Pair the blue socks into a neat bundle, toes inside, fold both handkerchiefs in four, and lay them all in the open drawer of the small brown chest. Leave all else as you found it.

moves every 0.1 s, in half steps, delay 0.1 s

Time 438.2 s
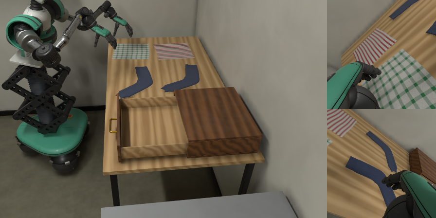C537 R417692661500600500600500497096t515488623i521606624m504606625r487607622l472604602e360674589 L433713752500600499400500503096t515512623i521394624m504394625r487393622l472396602e354710801

hold
B501499499
B505498497
B511495494
B517492490
B523489487
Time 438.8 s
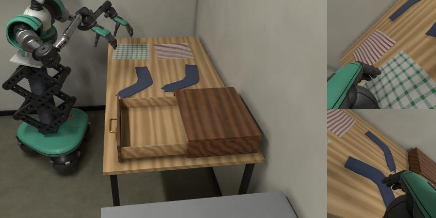C537 R418692660500600499600500496096t515488623i521606624m504606625r487607622l472604602e362674588 L435713750500600499400500504096t515512623i521394624m504394625r487393622l472396602e357710799

B527487484
R501500498 L501500498 B531485482
B534484480
B537483479
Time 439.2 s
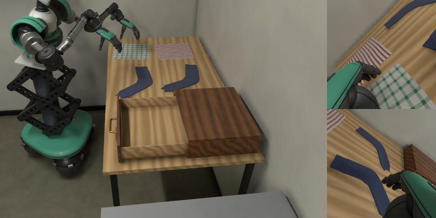C537 R427692649500600499600500491096t515488623i521606624m504606625r487607622l472604602e367674579 L448713739500600499400500508096t515512623i521394624m504394625r487393622l472396602e372710791

B539482477
B540480476
B540480476
B540481477
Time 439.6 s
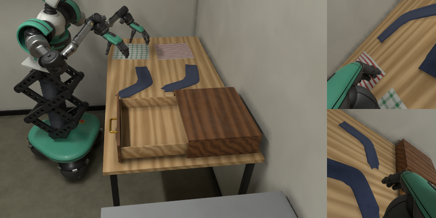C537 R438692635500600500599500486096t515488623i521606624m504606625r487607622l472604602e375674567 L463713723500600499401500513096t515512623i521394624m504394625r487393622l472396602e393710778

B539482478
B536483479
B533484480
B530486482
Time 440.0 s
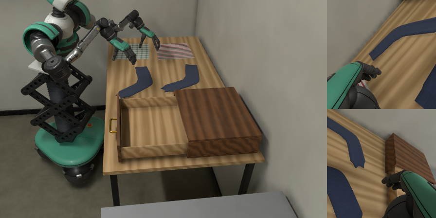C537 R451692615500600500598500479096t515488623i521606624m504606625r487607622l472604602e382674554 L483713702500600499402500521096t515512623i521394624m504394625r487393622l472396602e414710763

B526488485
B520490488
B515493491
B510495495
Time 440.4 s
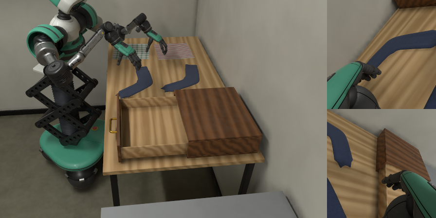C537 R458692602499600500597500474096t515488623i521606624m504606625r487607622l472604602e386674545 L493713687500600499403500525096t515512623i521394624m504394625r487393622l472396602e427710752

hold
hold
hold
hold
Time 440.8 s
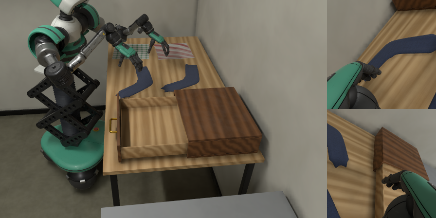C537 R459692599500600500596500473096t515488623i521606624m504606625r487607622l472604602e387674542 L495713684500600499403500526096t515512623i521394624m504394625r487393622l472396602e430710750

hold
hold
L501500498
L505498496
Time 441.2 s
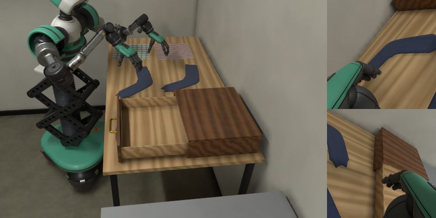C537 R459692600500600500596500473096t515488623i521606624m504606625r487607622l472604602e387674543 L495713685500600499403500526096t515512623i521394624m504394625r487393622l472396602e430710750

L512498489499502502500e512486496
L524498480500504503500e522474496
L534496475500504503500e532462493
L544494472500502503500e537456489
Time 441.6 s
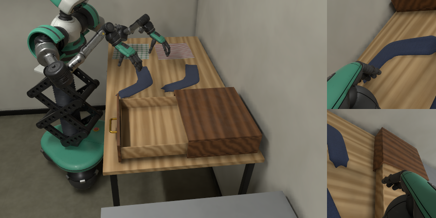C537 R459692600500600500596500473096t515488623i521606624m504606625r487607622l472604602e387674543 L497713683499600499404499527096t515512623i521394624m504394625r487393622l472396602e432708749

L553492476500498503500e538446488
L560488484500496503500e537438489
L567482496500494503500e536430491
L572476509502490501500e532426493
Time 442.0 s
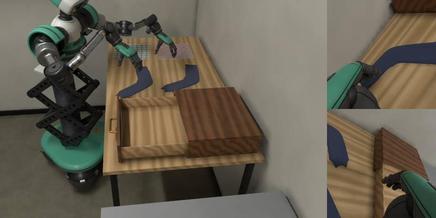C537 R459692600500600500596500473096t515488623i521606624m504606625r487607622l472604602e387674543 L508712677496600500404496527096t515512623i521394624m504394625r487393622l472396602e440697747

L574470523501484498500e525426496
L572464536501482496500e518428498
L568460546499482494500e512434501
L561458548500482493500e506440502
